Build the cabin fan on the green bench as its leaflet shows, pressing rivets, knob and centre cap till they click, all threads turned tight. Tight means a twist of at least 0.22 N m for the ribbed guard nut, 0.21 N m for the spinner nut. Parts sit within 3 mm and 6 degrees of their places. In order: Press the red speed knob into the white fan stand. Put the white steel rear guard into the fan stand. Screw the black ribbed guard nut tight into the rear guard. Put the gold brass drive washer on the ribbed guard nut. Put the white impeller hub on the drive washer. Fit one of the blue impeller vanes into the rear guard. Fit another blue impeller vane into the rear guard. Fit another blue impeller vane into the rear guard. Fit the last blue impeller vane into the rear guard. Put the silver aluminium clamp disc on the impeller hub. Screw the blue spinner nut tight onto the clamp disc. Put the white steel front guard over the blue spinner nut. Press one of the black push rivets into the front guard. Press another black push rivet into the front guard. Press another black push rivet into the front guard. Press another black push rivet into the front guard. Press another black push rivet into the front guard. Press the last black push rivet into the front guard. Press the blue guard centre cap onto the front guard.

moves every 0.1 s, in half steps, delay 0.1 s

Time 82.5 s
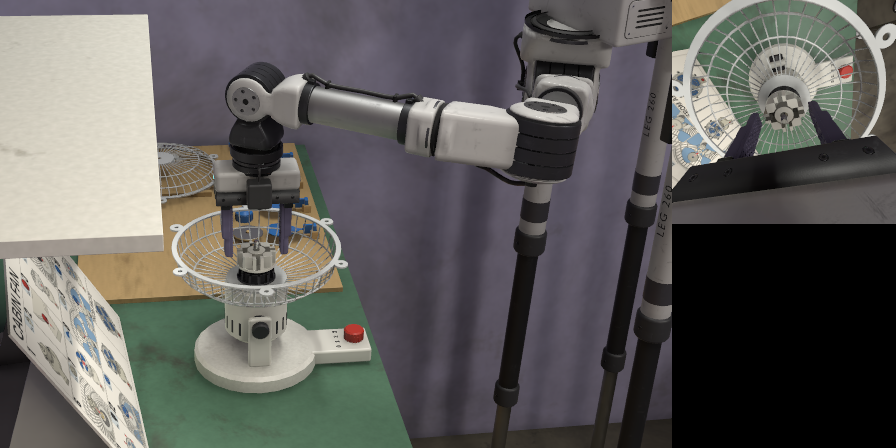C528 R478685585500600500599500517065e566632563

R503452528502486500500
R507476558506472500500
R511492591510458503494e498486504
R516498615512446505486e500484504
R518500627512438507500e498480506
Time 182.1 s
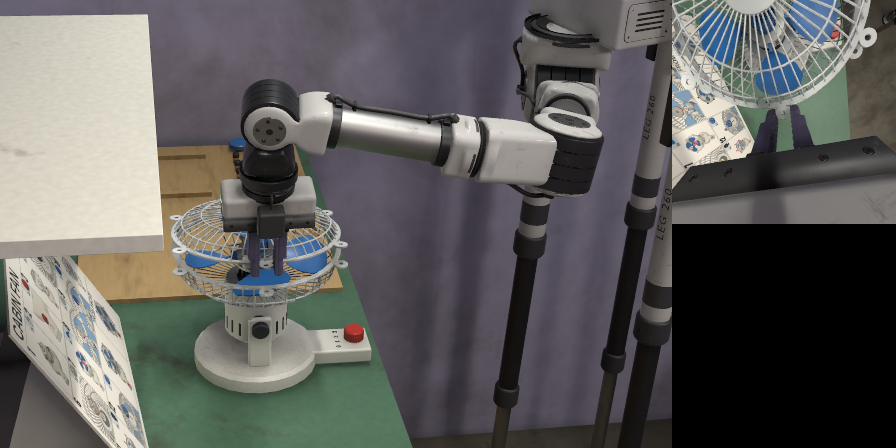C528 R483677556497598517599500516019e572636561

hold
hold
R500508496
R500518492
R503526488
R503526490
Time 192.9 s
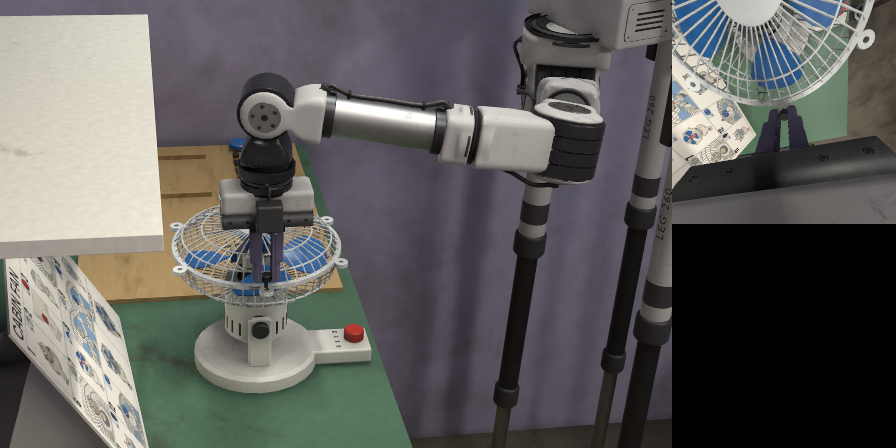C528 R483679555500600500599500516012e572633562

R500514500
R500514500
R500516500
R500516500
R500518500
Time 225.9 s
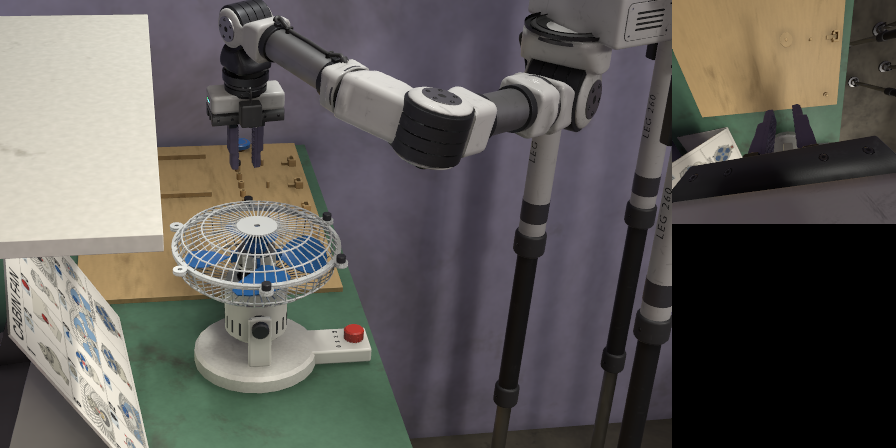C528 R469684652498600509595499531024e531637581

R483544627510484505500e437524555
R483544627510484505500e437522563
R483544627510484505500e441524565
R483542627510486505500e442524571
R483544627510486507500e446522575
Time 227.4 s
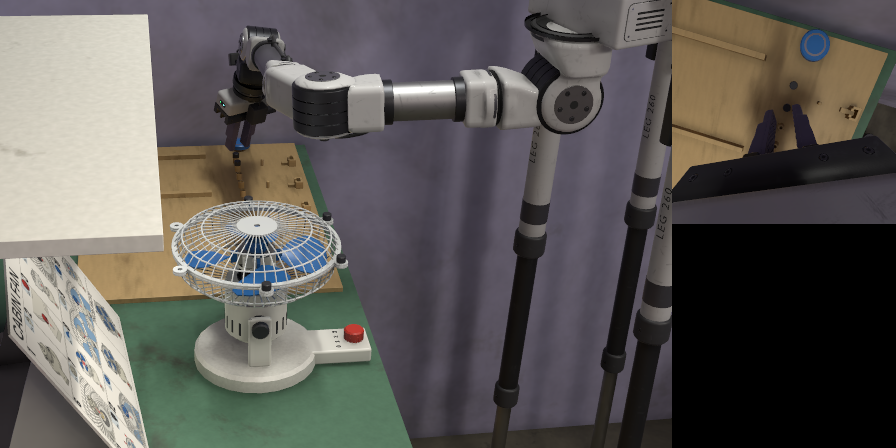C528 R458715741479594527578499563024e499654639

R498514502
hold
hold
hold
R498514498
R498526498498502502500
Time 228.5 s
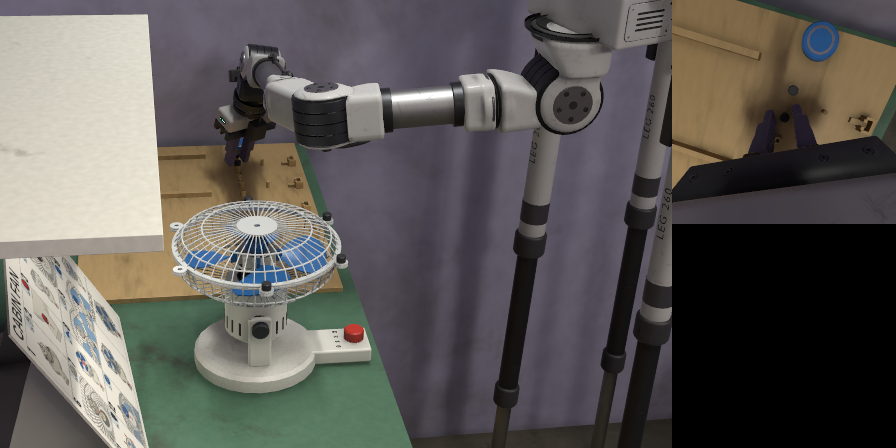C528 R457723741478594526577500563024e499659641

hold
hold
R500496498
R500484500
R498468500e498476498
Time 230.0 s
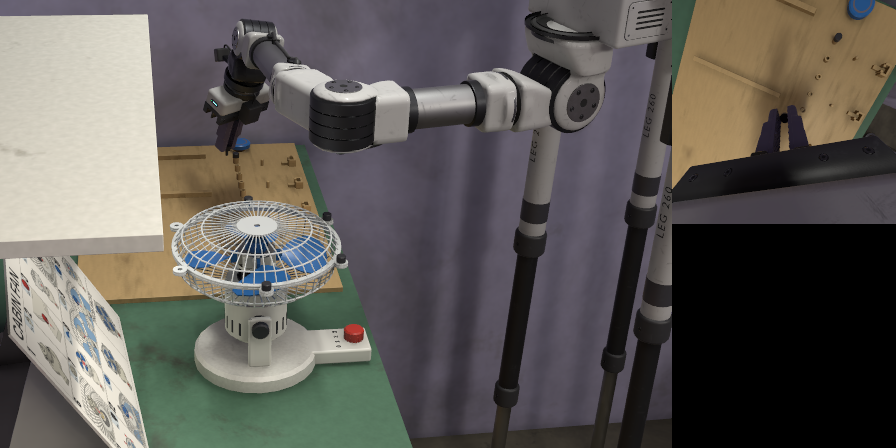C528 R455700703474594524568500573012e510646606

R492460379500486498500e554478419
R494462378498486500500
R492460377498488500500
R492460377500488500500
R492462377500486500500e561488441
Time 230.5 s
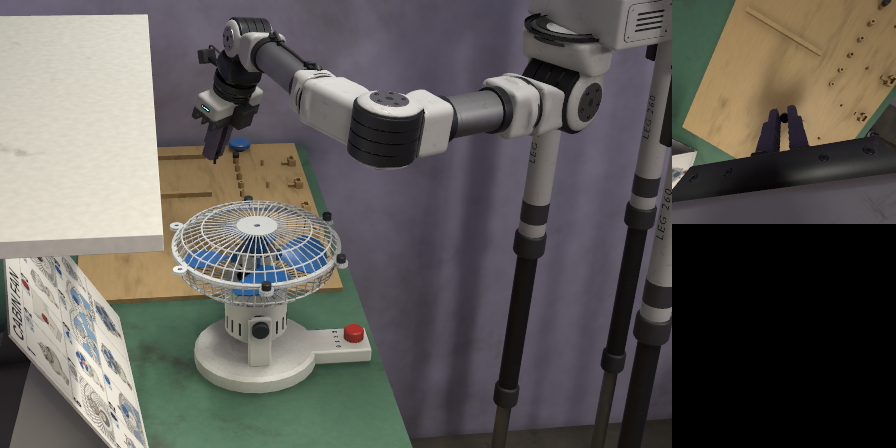C528 R453691675472594521560500580012e521643589

R494464378500486500500e561486447
R492462377500488498500e560482453
R494462378500488498500
R492460377500486500500
R494462378500486500500
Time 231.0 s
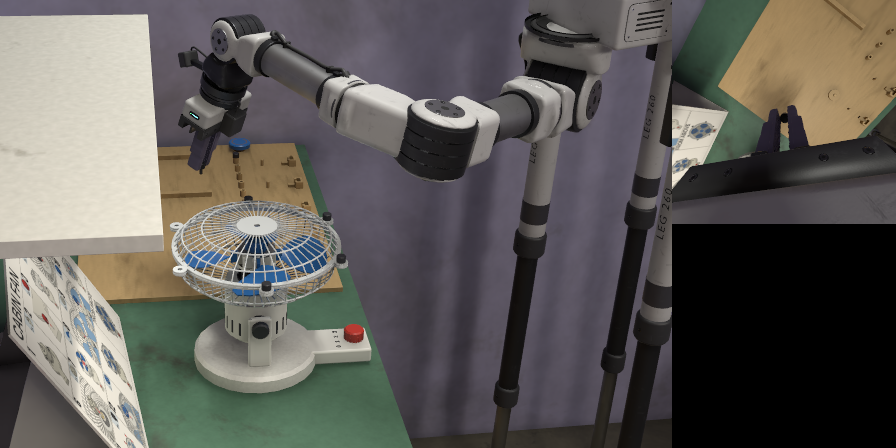C528 R451681643471594518551500586012e537639575

R494464378498488500500e545490474
R492468377498488500500e543486478
R492478383500488500500e539488482
R494492392500488500500
R496502412498490500500
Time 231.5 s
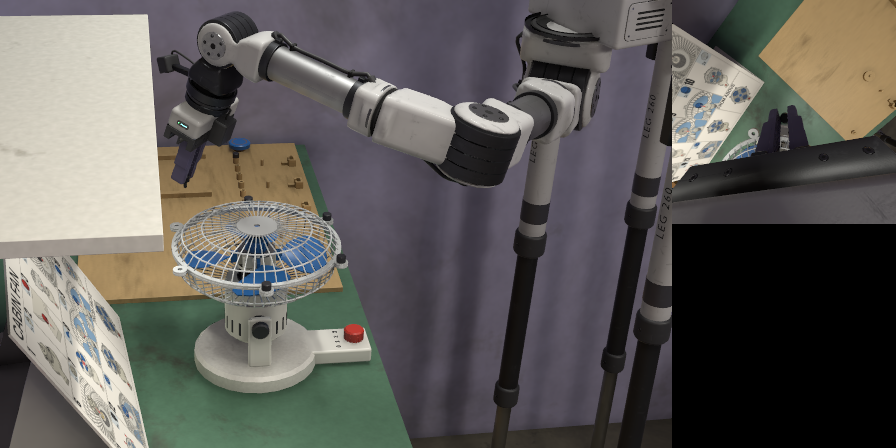C528 R449672611469594514541500591012e549637569

R497510434498492500500
R498516464
R499520486
R500514498
hold
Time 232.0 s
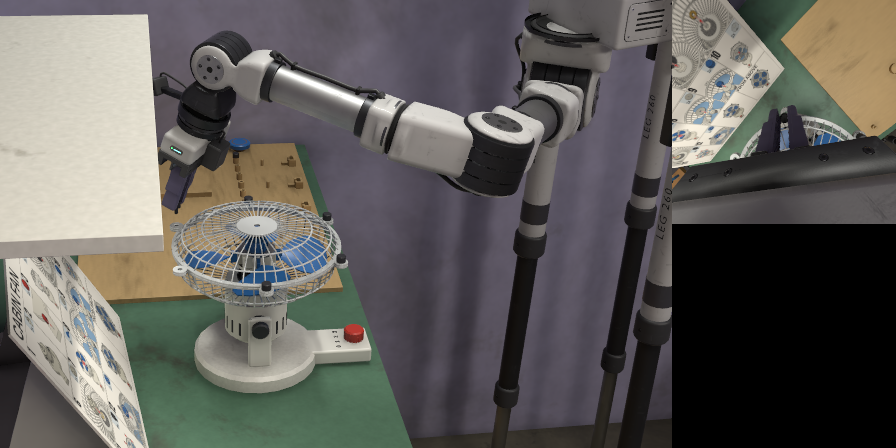C528 R448675596468594512536500593012e552640567

hold
R500502500
R500508500
R500514500
R500516500
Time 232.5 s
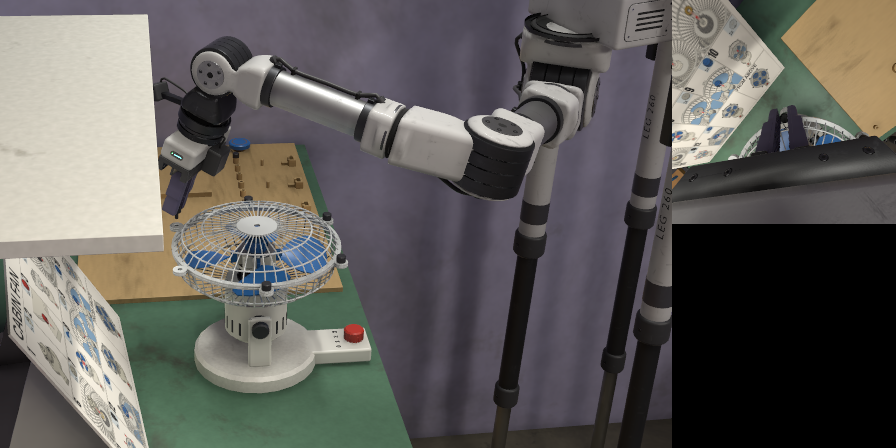C528 R448676596468594512536500593012e552641567

R500516500
R500516500
R500514500
R500514498
R500514498
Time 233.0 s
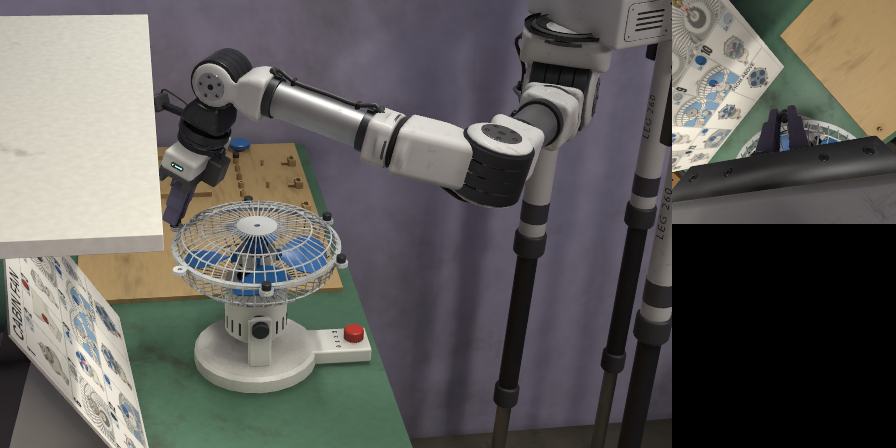C528 R448681596468594512536500593012e553643566

R502516500
R502518500
R502520500
R502522500
R502520498
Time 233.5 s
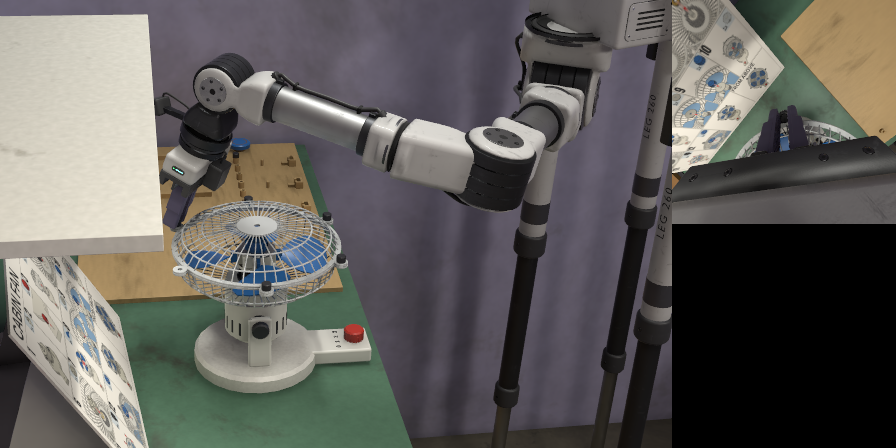C528 R448681597466593512536501593012e553644566

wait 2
R502512500
R500502500500500496512
hold
R500500500
hold
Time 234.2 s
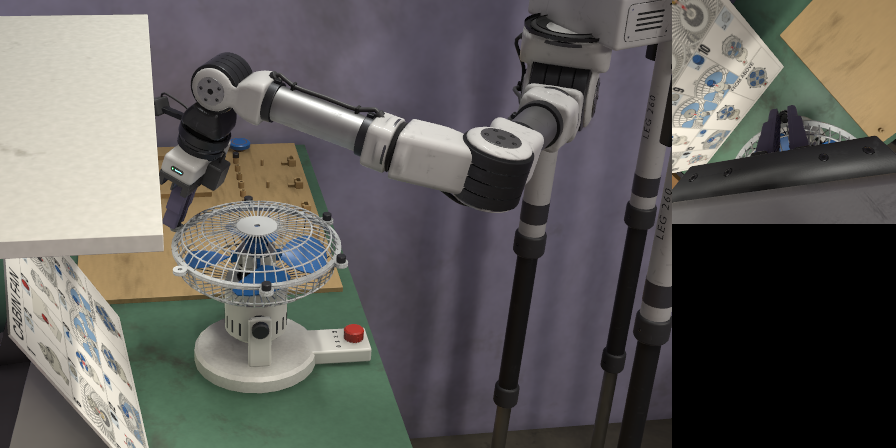C528 R448681596468594512536500593012e552644566

hold
hold
R500498500
R500486500
R500472500
R500466504
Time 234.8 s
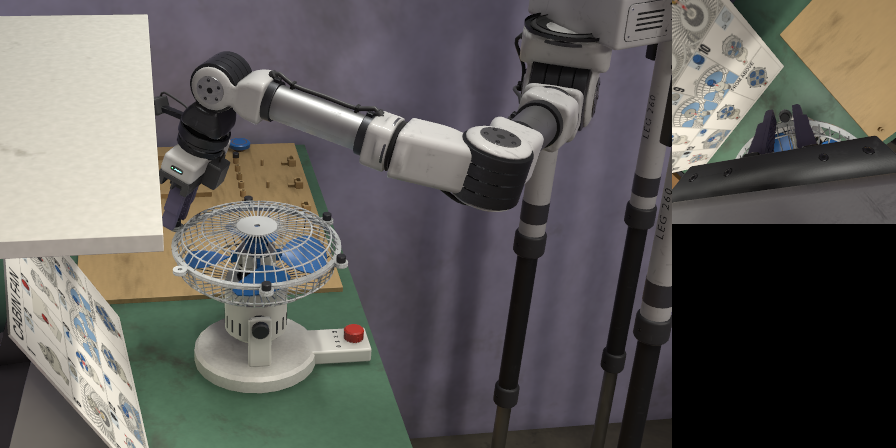C528 R448680596468594512536500593024e552643567

R501470512500498500500
R502482538500496500500e490484505
R500494570500494500500e488486507
R501504598500490500500e477482513
R504512614500488500500
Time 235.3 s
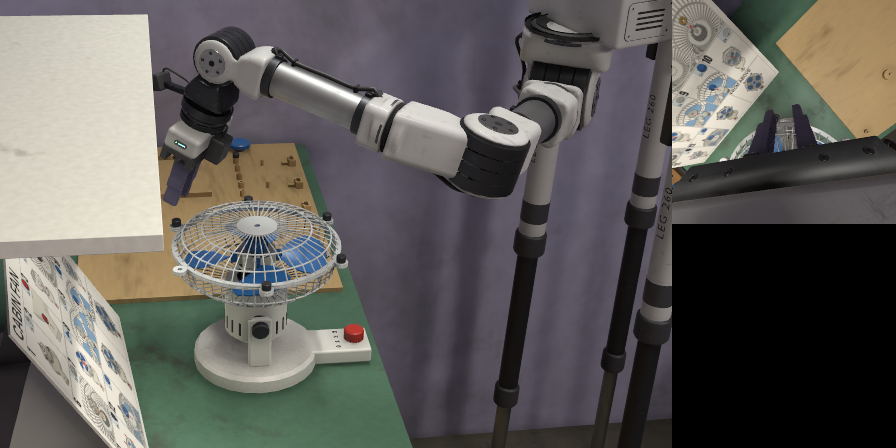C528 R448674604467594511533500594024e550640568

R506520622500488500500
R504528622500488500500
R504534622500490500500e446496533
R506536620500490500500e442496539
R506536620500488500500e438496547
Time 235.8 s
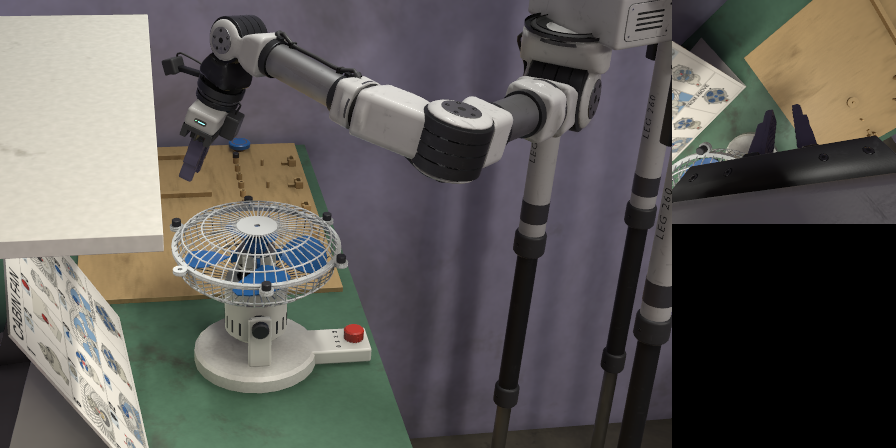C528 R450681638466594507522500598024e536638577

R504536620500488500500e433498555
R504536620500488500500e433500561
R506534620500488500500e433504567
R506534620500488500500e432510575
R504536618500490500500e436506581
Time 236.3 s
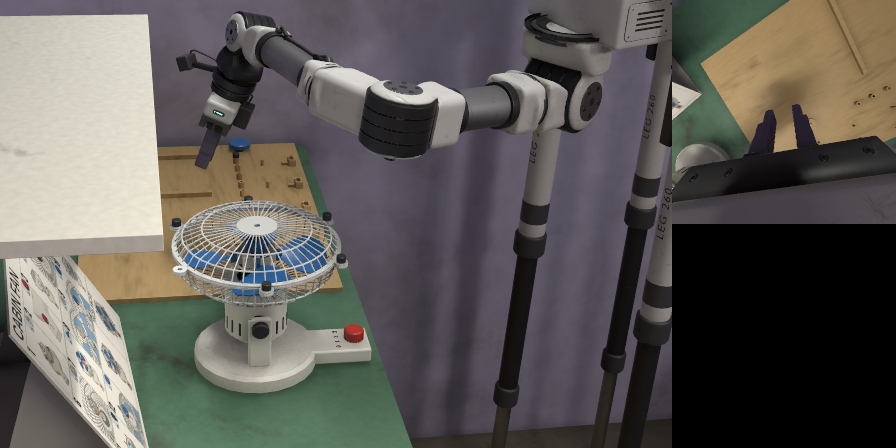C528 R451691670466594503511500599024e518638594

R504536618500490500500
R504536618500488500500
R506536620500488500500e447518601
R506536620500488502500e455516604
R506534620500488502500e460518612
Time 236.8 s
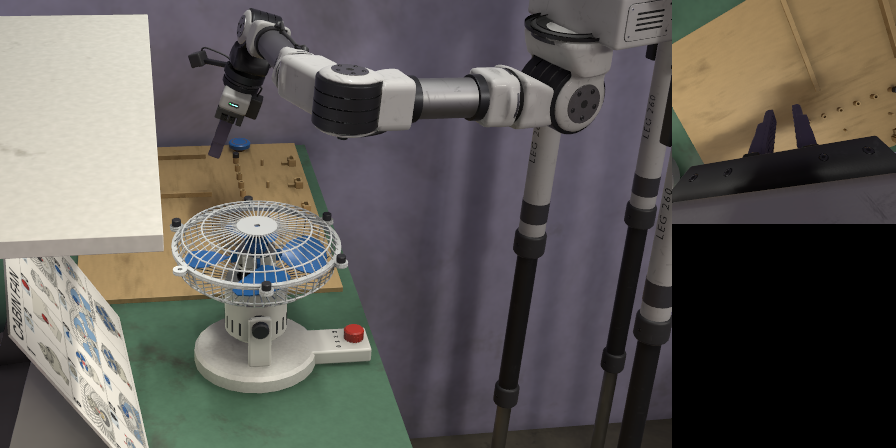C528 R453699698466594500501500600024e506641614

R506536618500490500500e468522615
R506536618500490500500e476522619
R506538618500488500500e486520619
R504534614502488502500e492522616
R505532606502490502500e500522610
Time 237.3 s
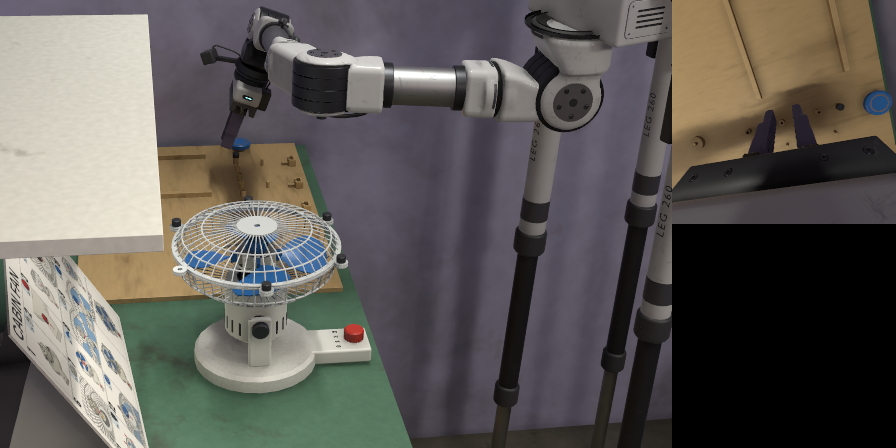C528 R454708729466594496490501600024e499646645

R504530586500492502500
R503530564
R500526536500498500500
R501522514
R500512502
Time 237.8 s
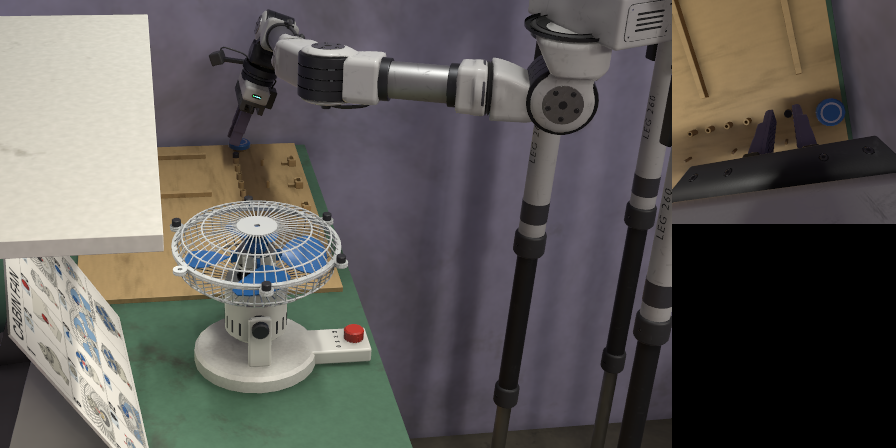C528 R455717750466594494484501599024e500652667

hold
hold
hold
R500512500
R500524500502498500500
R500528500
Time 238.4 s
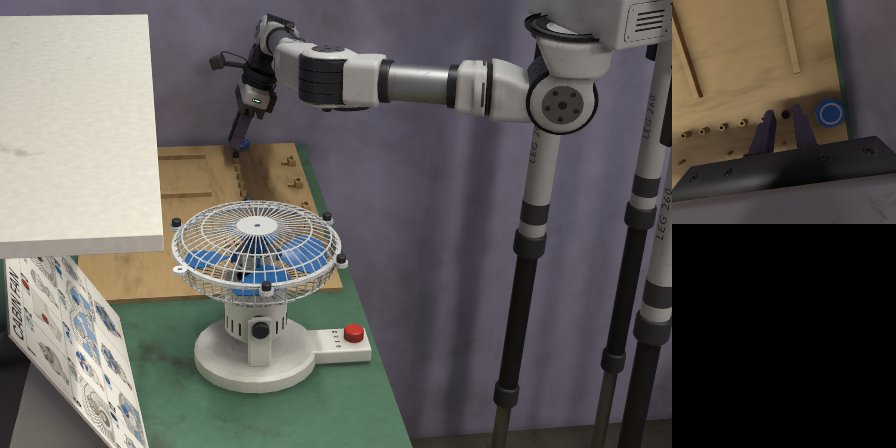C528 R455719750466594494484500599024e500653667

R498522498500500500476
R500512500
hold
hold
hold
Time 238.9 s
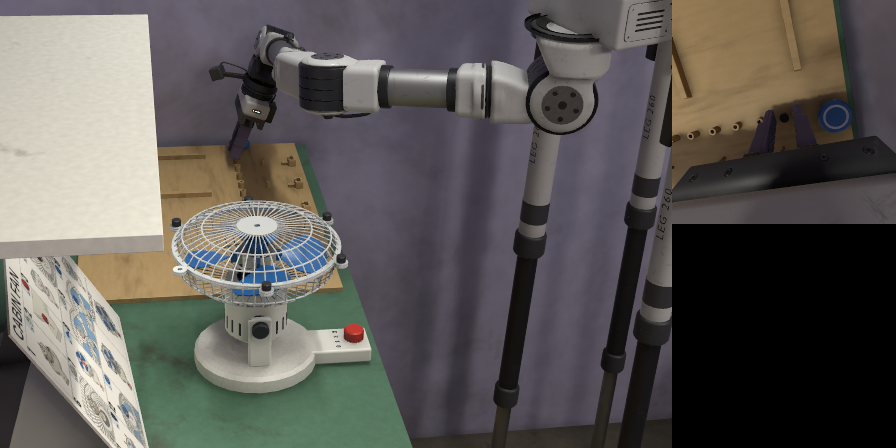C528 R455723750466594495484500599018e501656667

hold
R500498500
R500484500
R500464498e498476494
R499446490e495466488
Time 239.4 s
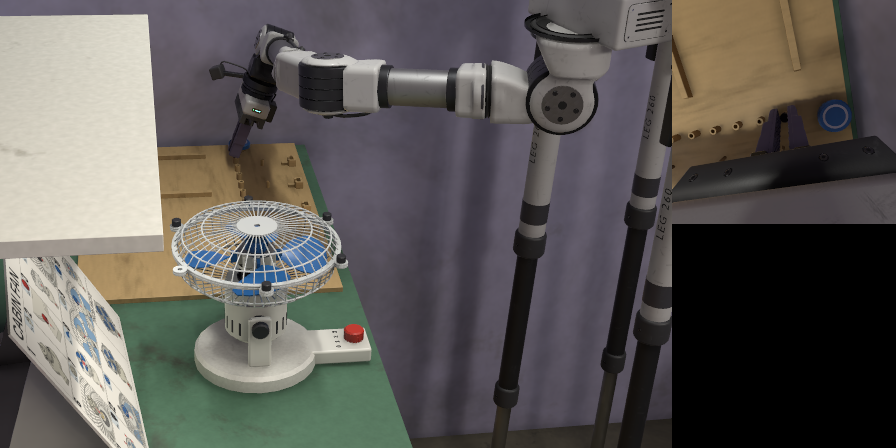C528 R455721750466594495484500599012e500654667

R499440476500498500500e491462474
R501448442500494500500
R499454410500492500500
R498464384500490500500e496478392
R498462374500490500500e504472382
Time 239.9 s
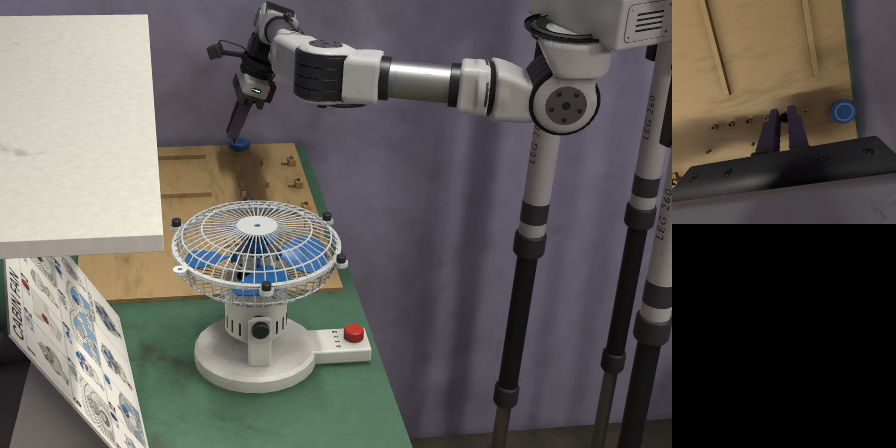C528 R455709738466594494481499598012e499647655

R499460372500488498500e512474382
R501460372500488498500e520476387
R499460370500488498500e528474389
R499460370500490500500e536474392
R499462370498490498500e541480396
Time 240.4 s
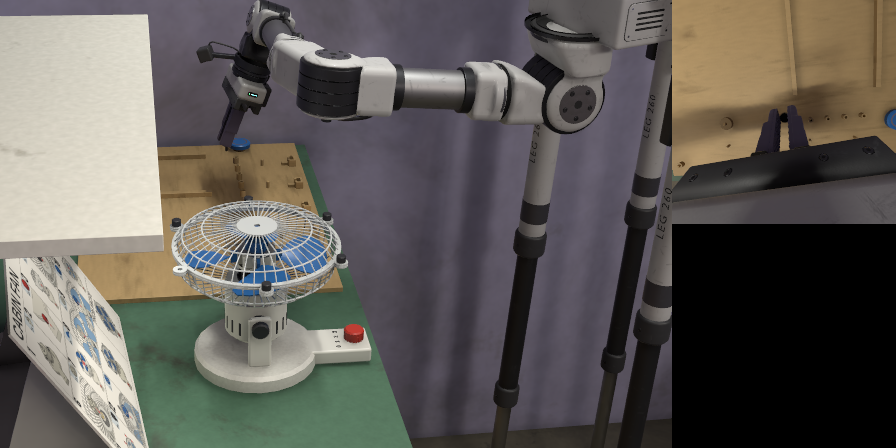C528 R455698702467594491470499595012e504639619

R499460370498490498500e549478398
R499460370500488500500e555476405
R501460370500488500500
R501460370500490500500
R499462372500490500500e566484423
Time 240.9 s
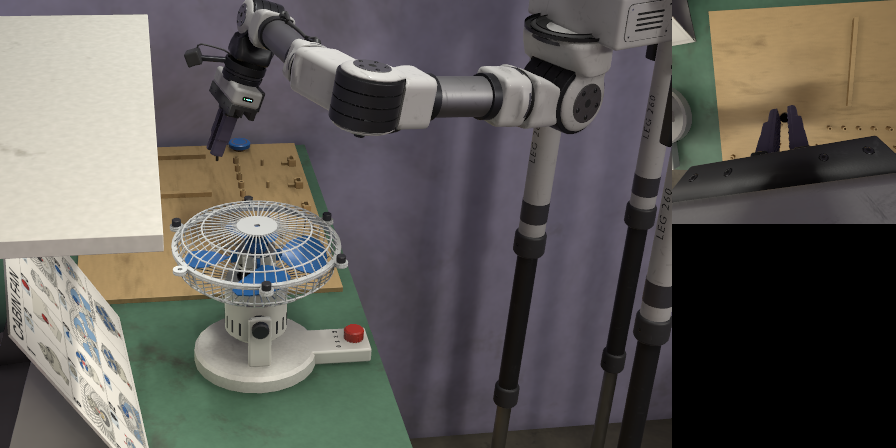C528 R454687668468594487461499592012e519635594

R499462372500488500500e568480431
R499460370498488498500
R501460370498490498500
R501462370500490500500
R499464370500488500500e566488455
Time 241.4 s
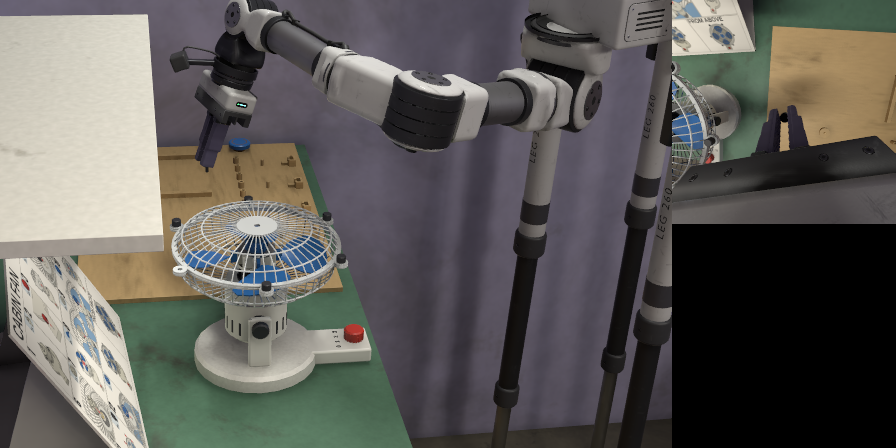C528 R454678637470594484454500589012e533632580

R499468370500488500500e562488463
R501474370498490500500e558494467
R501482366498490500500e552506471
R499490364500488500500e549504474
R501496366500488500500e541506480
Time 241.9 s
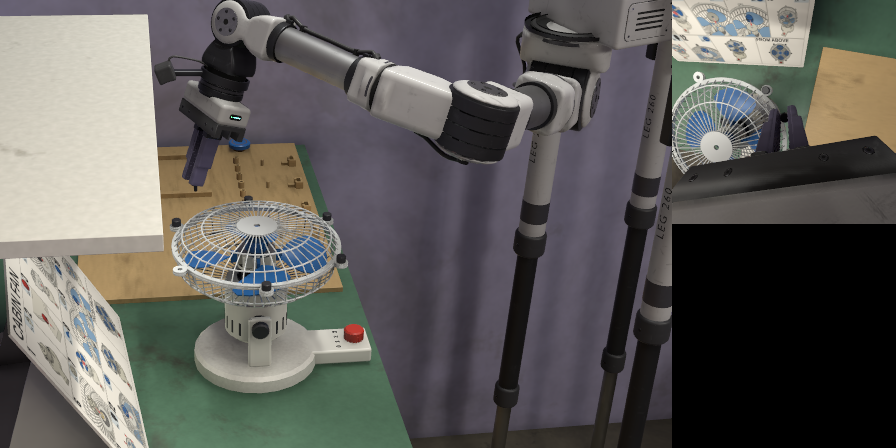C528 R454670603471594481446500584012e548631570

R501498370498488500500e535506484
R500504376498490500500e527510487
R501512398500492500500e516510491
R502522422500494500500
R500524456
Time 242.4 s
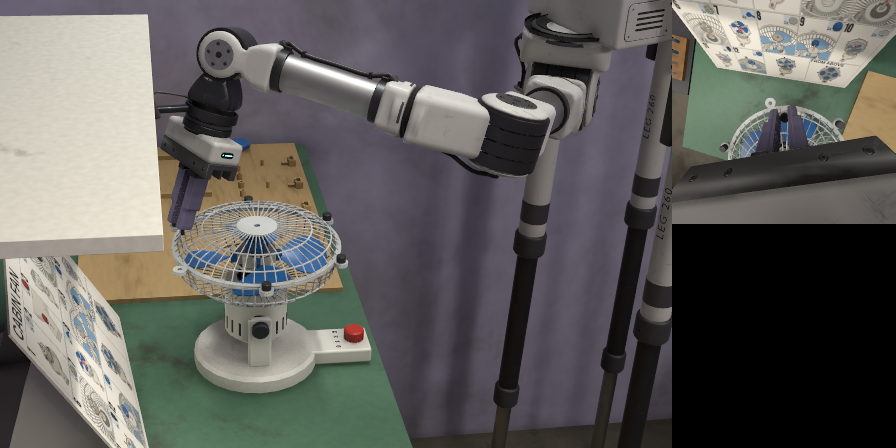C528 R454671571473594479438500578012e556633566

R499524482
R498514498
hold
hold
R500502500
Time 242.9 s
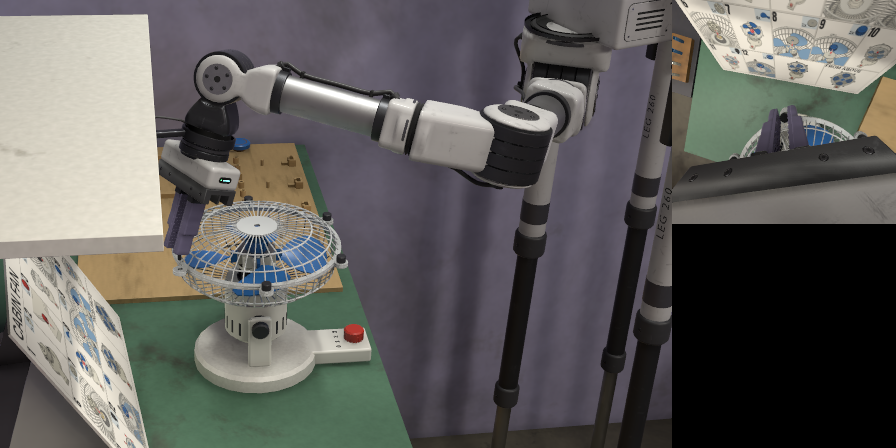C528 R453675565473594479437500578012e557636565

R500510500
R500516500
R500518500
R500516500
R500514500
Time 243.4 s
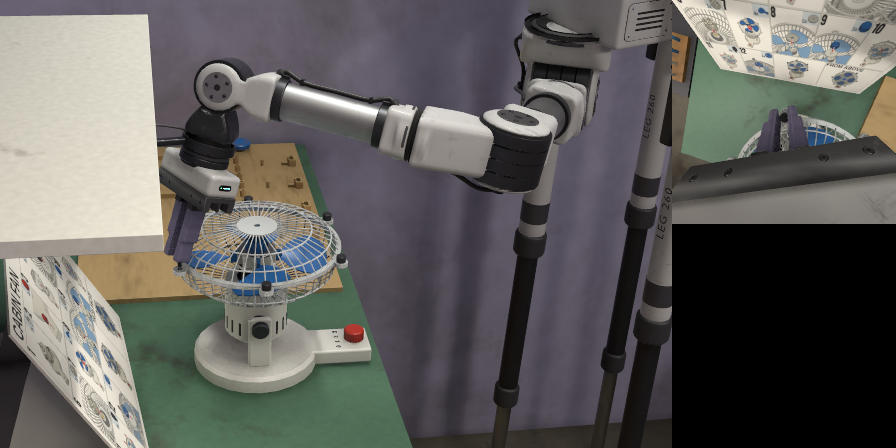C528 R453678565473594479437500578012e557637565

R500514500
R500514500
R500514500
R500514500
R502518500500498500500
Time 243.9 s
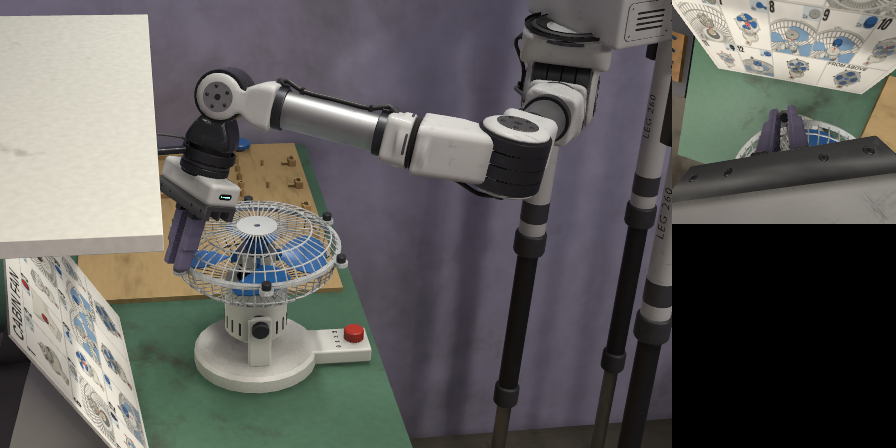C528 R453681565473594478437500578012e557639565

R500520500
R500522500
hold
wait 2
R500510502
R502502502502500498512
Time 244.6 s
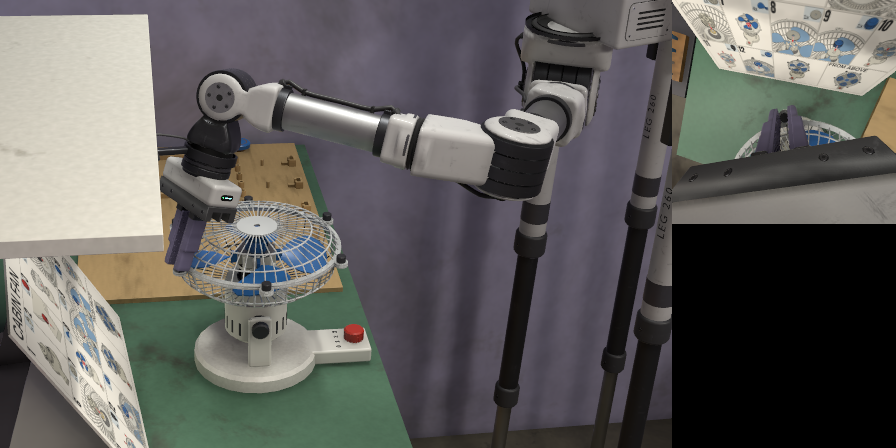C528 R453681565472593478436500577012e558640565

R502500502
hold
hold
hold
hold
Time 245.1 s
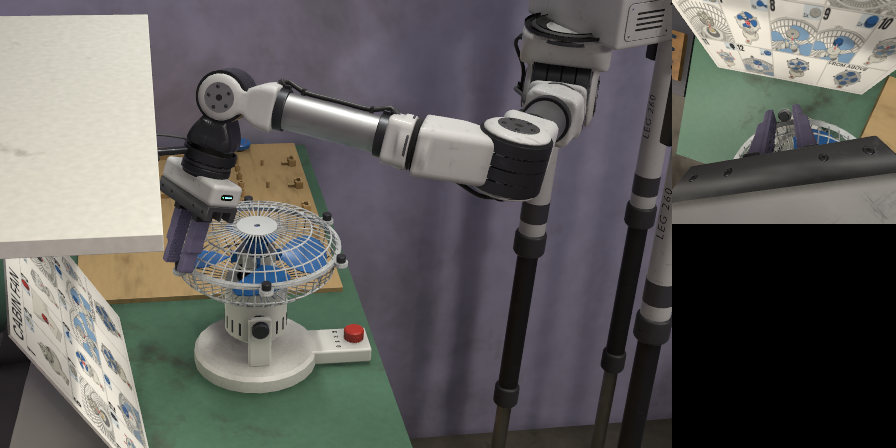C528 R454681565473594478436499577024e558640565

R500498500
R500484500
R500468500
R500458506500502500500
R499458516500506500503
R498466546500514500500e494476506
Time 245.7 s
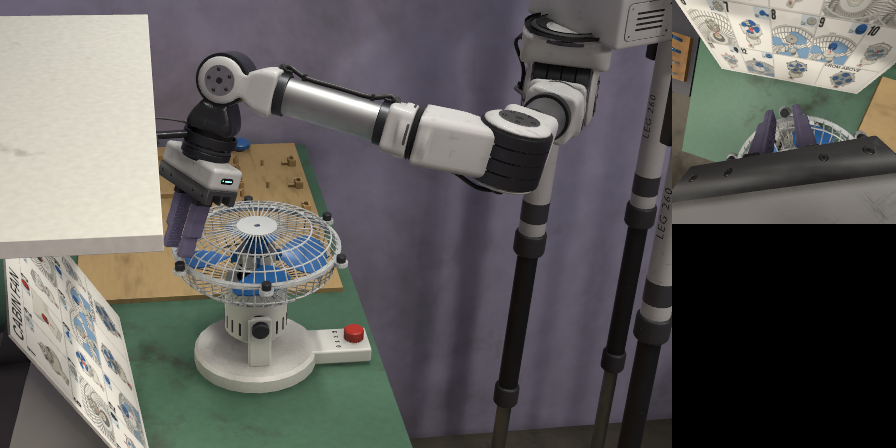C528 R454673567473594479438499578024e557637565

R498476578500524500505
R497490608500532500500
R498498624500536500500e482500507
R497508632500538500500e478500509
R497514630500538500504e469504512
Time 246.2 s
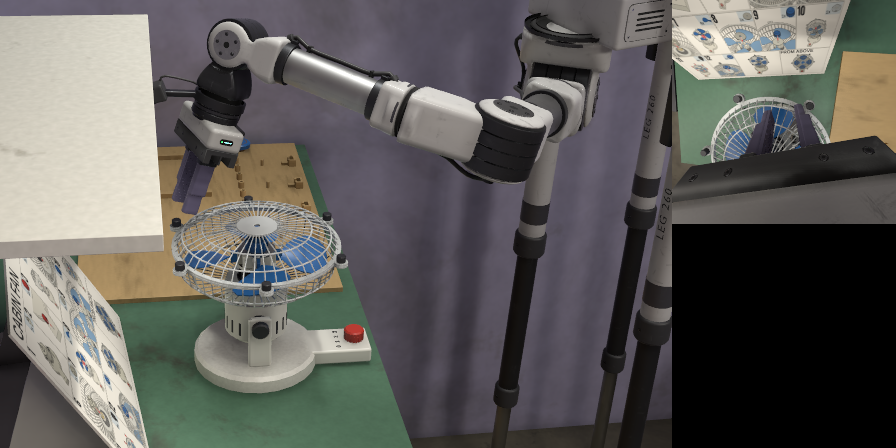C528 R453671594468594487461500592029e554635567

R497520630502538500500e463514514
R499524630502538500500e461516516
R499528630502540500500e455512522
R499530630500538498505
R499532628500538500500
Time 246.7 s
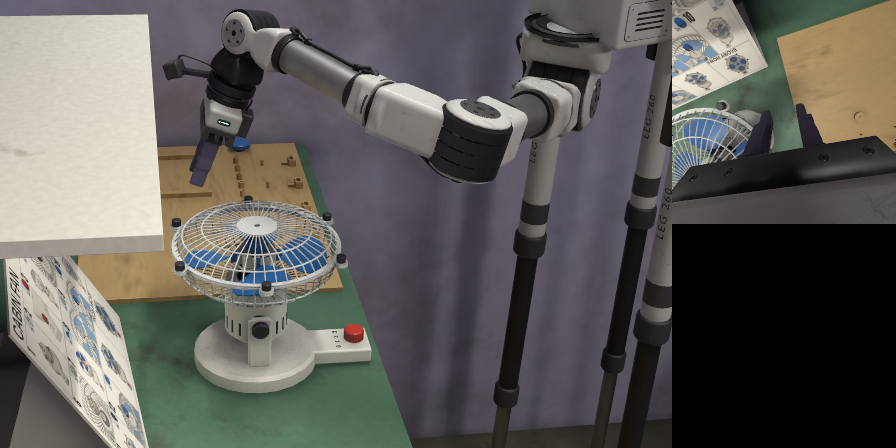C528 R453677628466594498495500600038e543638572

R499534628500538500500
R502536626502538500500e444518537
R501534628502538500504e440512547
R499534628500538500500e437516553
R499536628500538500500e439520555
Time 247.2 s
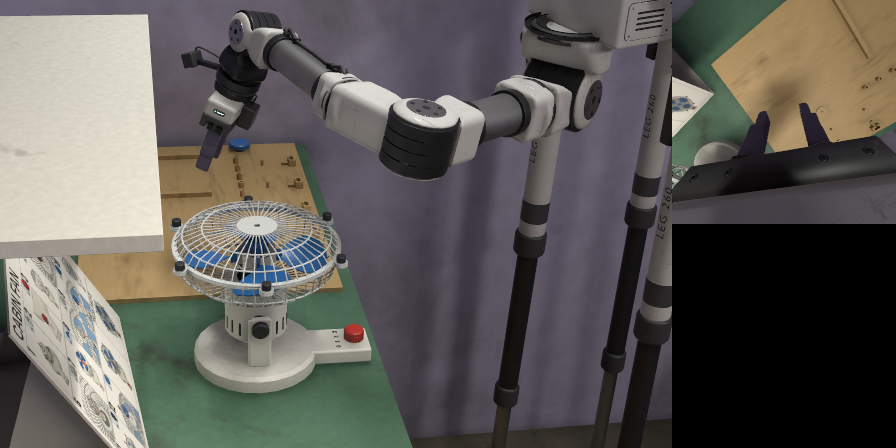C528 R454686658467594509526500597042e530641580

R502534626502536500500e439516563
R504534626500536500505
R502534626500538500500
R502536626500538500500
R502534626502536500500e450520582
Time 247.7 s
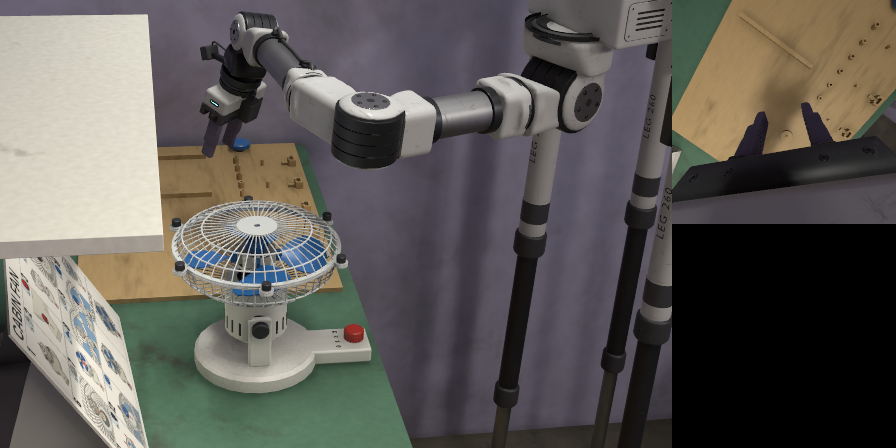C528 R454696694473594520559500581047e512648602

R504534626502536500504e456514584
R504534624500538502500
R504536624500538502500
R502534626502538500500
R502534626502536500504e475518607
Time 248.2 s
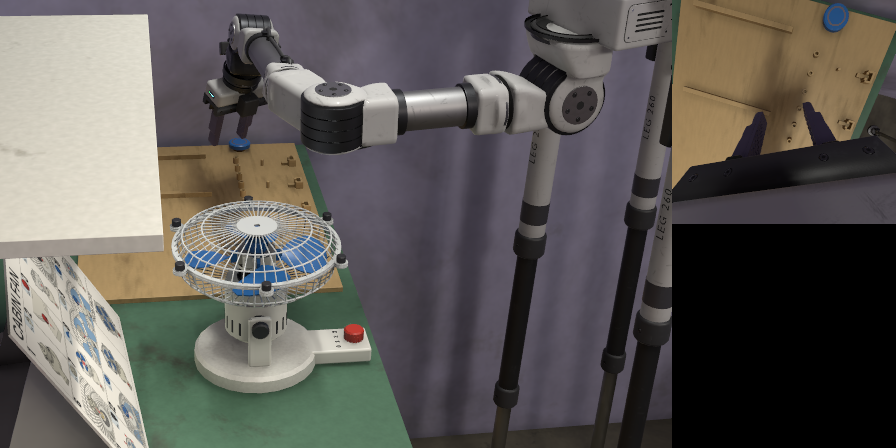C528 R455704724480594528581500559051e503652622

R504534624500536500500e482516609
R504534622500538502500e488516616
R502534616500536500500e498520612
R502532608500532500503e507518606
R502530588502526500500e509516593
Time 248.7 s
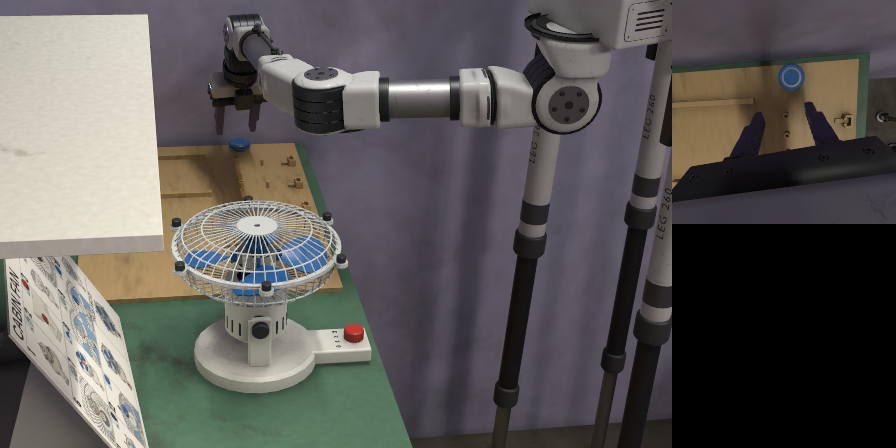C528 R456712756491594532596499530058e499657651

R501528566502520502500
R498524536
R499522514500504500500
R498512502
hold
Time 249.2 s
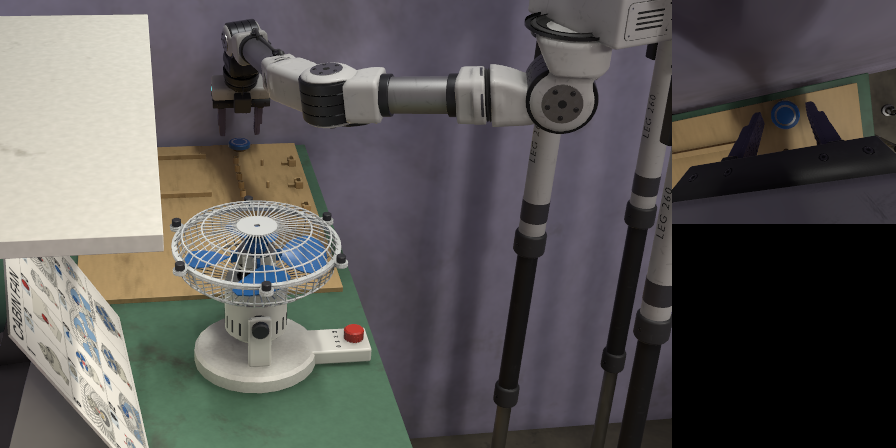C528 R457719768495594534598499517058e501661668

R500500500
hold
R500502498
R500510498500500502500
R500520498
R500524498
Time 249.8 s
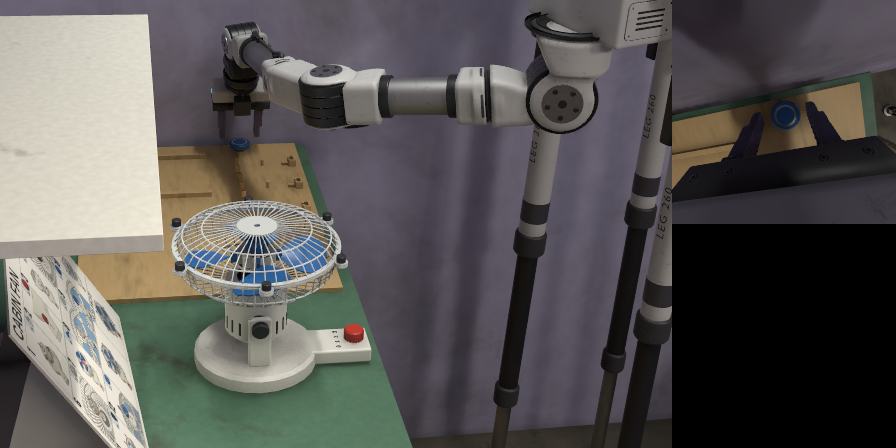C528 R457721768494594534598500517058e501662667

R500522498500500500474
hold
R500504500
hold
hold
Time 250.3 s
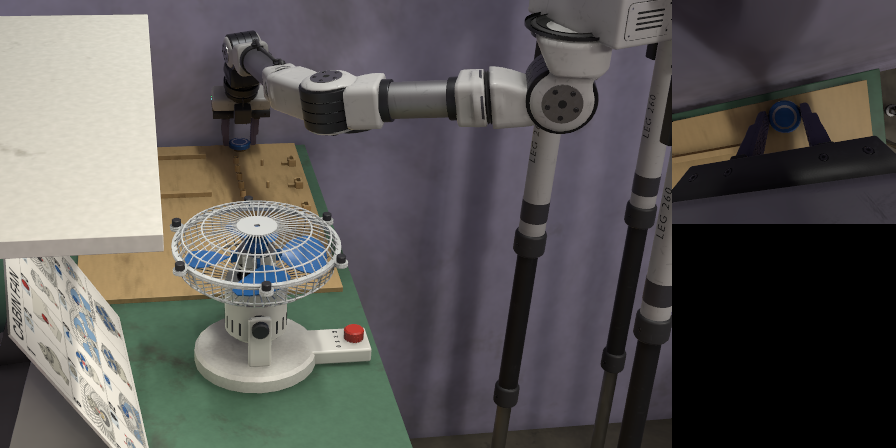C528 R457724767494594534598500517043e502664667

hold
R500498500
R500482500
R500464500
R500448492
R501442476e492468466
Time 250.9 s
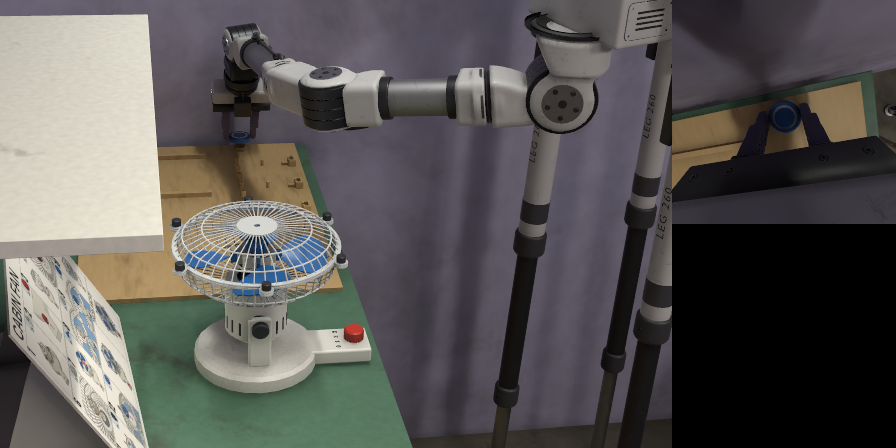C528 R457719767494594534598500517042e501662667

R505448442e487474433
R511458408e489482399
R514464385e496488374
R516464375502500498500e505488368
R517464373e515488371
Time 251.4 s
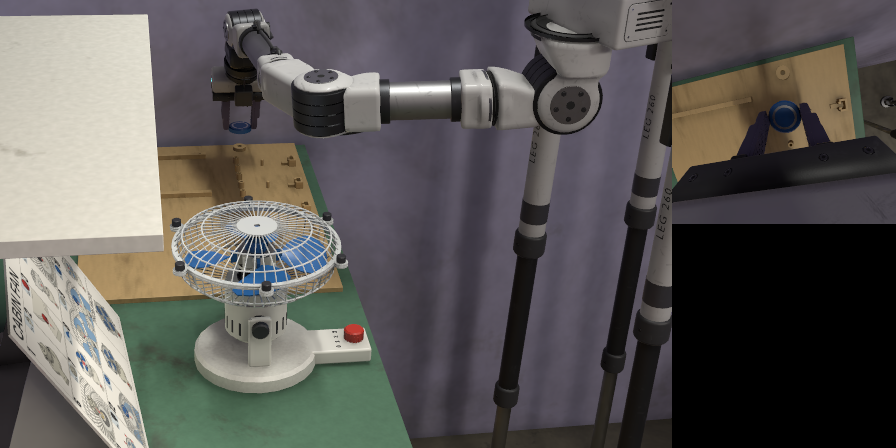C528 R459707747493594534598501518042e499656647

R517462373e522490381
R517462373e530486385
R517462373
R515462371
R515462371e551490398
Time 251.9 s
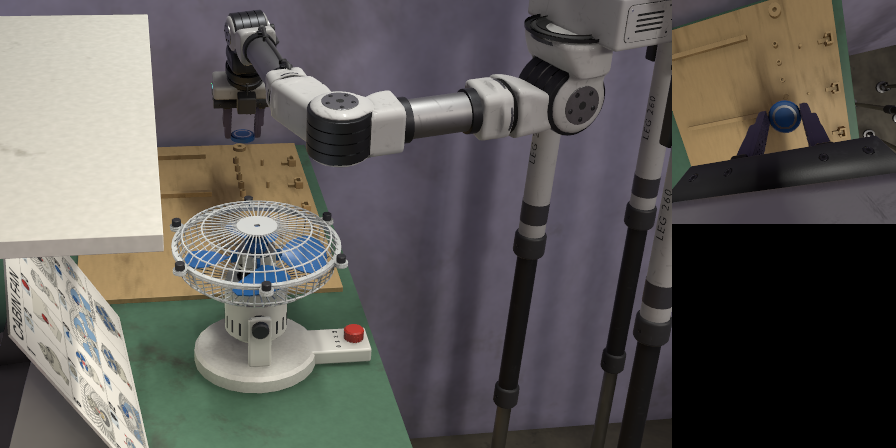C528 R463697710493594534598501518042e508653610

R515462373e559490401
R517462373e563492409
R517462371e568496413
R517464371e570494421
R515462371e574490426
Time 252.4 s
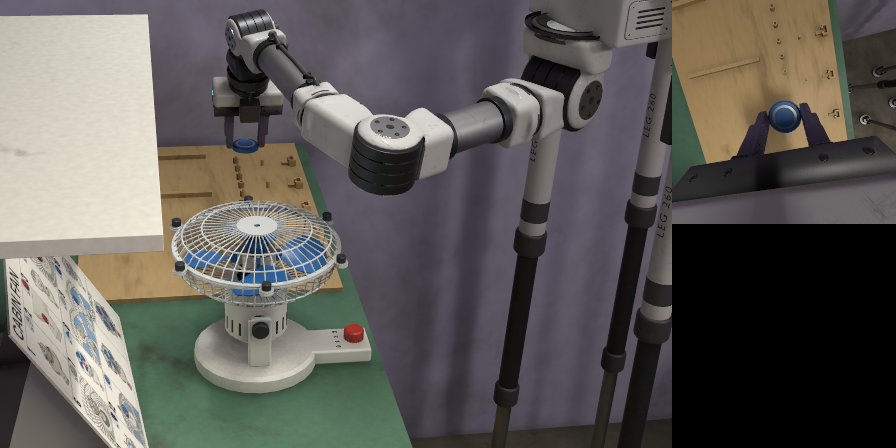C528 R467687677493594534598501518042e524651586

R515462371e575494434
R515462371e577498440
R515460373e573492448
R515466373e570498456
R515462371e568496461
